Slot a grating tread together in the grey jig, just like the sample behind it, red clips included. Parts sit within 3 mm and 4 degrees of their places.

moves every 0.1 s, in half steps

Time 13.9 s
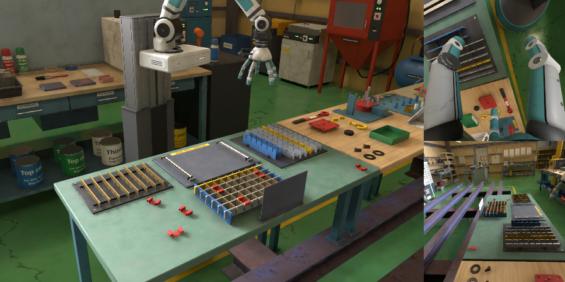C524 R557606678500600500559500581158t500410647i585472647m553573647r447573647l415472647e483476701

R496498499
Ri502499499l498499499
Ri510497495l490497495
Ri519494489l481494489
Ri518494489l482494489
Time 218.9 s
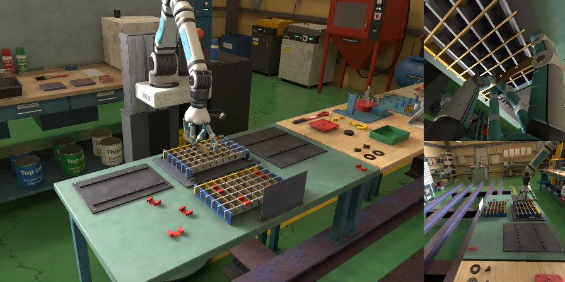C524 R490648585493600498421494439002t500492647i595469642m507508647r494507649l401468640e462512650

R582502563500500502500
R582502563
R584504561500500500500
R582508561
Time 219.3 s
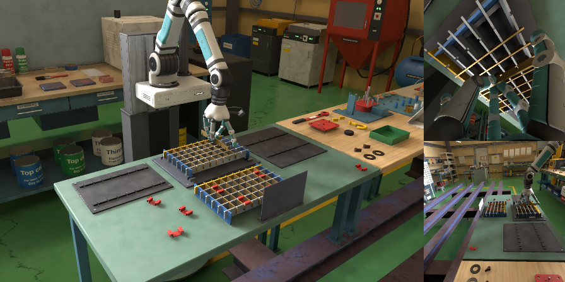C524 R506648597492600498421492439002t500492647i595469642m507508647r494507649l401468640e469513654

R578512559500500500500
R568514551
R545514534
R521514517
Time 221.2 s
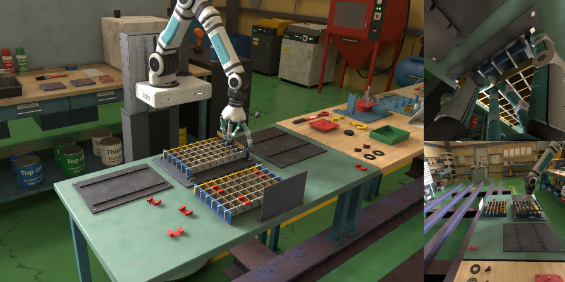C524 R524655610491600499422492438002t500492647i595469642m507508647r494507649l401468640e478516655

R490510494
R490510494
R490510496
R490508496
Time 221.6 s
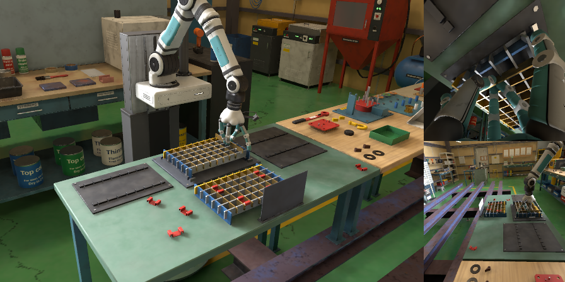C524 R522657608491600499422493438002t500492647i595469642m507507647r494507649l401468640e479517653

R492506496
R494506498
R494506498
R494506498
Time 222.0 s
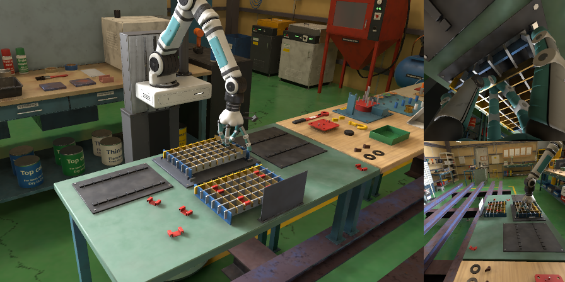C524 R522658608492600499422493437002t500492647i597466640m507507647r494507649l401468640e479517653

hold
hold
hold
R498498500500500500500
hold
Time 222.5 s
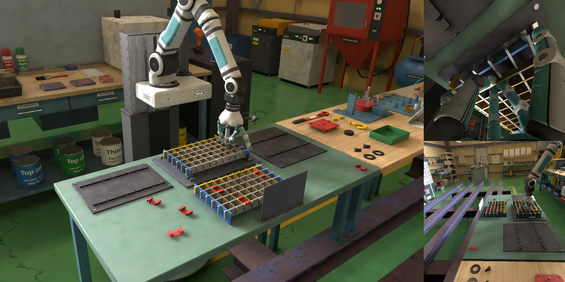C524 R522658608493600498423493437002t500492647i597465640m507508647r494507649l401468640e479517653

hold
hold
R498498500500500500500
hold
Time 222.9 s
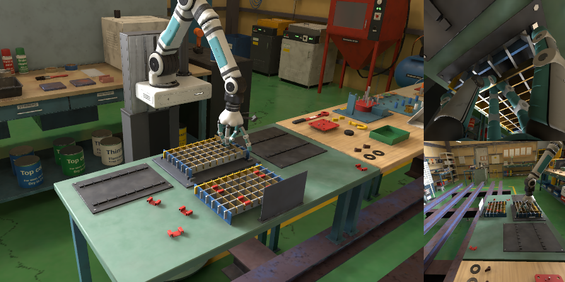C524 R522658608493600498423493437002t500492647i597466640m506508647r494507649l401468640e479517653

Rm495494496
hold
Rt500504498i499502501m496496497r503496497l497499498
R496500500502502502500t500501499i500501500m499499499r501499499l499500499
R496502500t500499500i500501500m501500500r500500499l501500500
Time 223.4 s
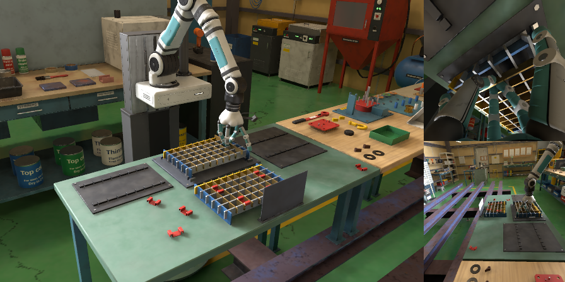C524 R522658608493600498423493437003t500492647i597466640m506508647r493507650l400467640e479517653

R496502500502502502500i499500500m501500500r500501499l501500501
Rt500499500i499501501m501501500r499501499l503501502
Rt500499500l502501502
Rt500497500m503503500r498503500
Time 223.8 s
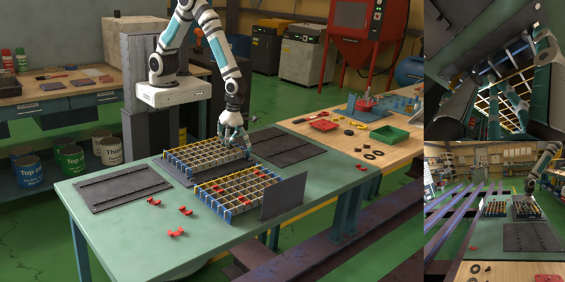C524 R522659608492600499423493437006t500490647i598464639m507509647r493508648l402468641e479517652

Rt500495500i503502499m504506500r496506499l493498495
Ri506502497m504507499r496506498l492497494
Ri508502496m504506500r496506498
Ri509501494m504505501l493498494
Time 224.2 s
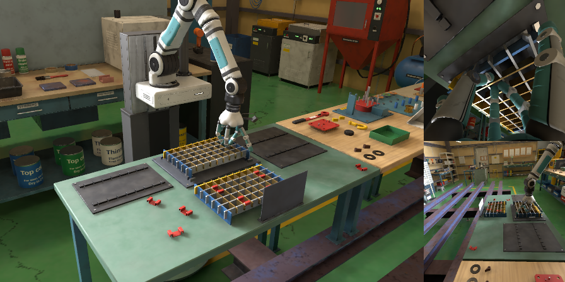C524 R522659608492600499423493437015t500485647i606466635m508513645r492513645l395466636e479517652

Ri510500493m504504502l494498495
R496496498i508498493r497502502l494498494
R496486500500502498500i504497496m505503503l495499496
R496474500500502494500r497501502l498499498
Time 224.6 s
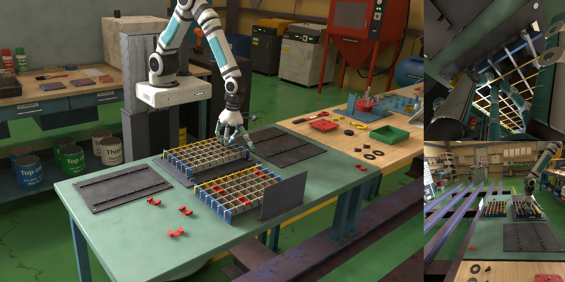C524 R522657608493600499422494438019t500485647i614464628m512516647r489515646l390464632e479517653

R496460500502500490500m502500502r500499502l496499496
R496454500502500488500m498497500r502498501l497499497
R496466500500500492500m496496499r502497500
R498482500500500496500r502498499
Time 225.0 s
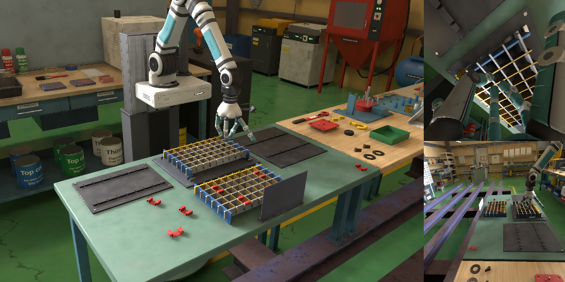C524 R521649608500600499422499438016t500485647i613463629m510514647r490513647l389464631e472513657

hold
Rm499499500
hold
hold
B501499500
